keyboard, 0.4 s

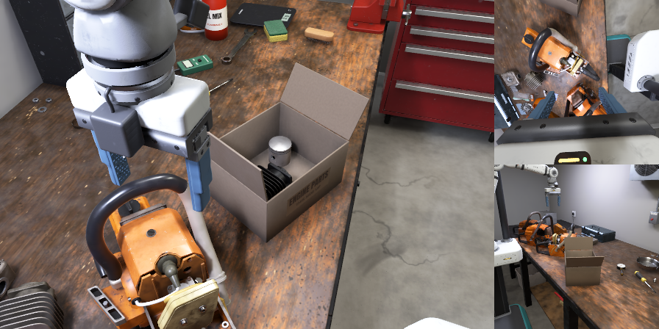R -95 312 293, -1 100 -1, 92 0 -39, 84. Camera 730, -1 70 71, 100 2 0

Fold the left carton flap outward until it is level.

> d26 f22 w71 k4 e5 j2 x54
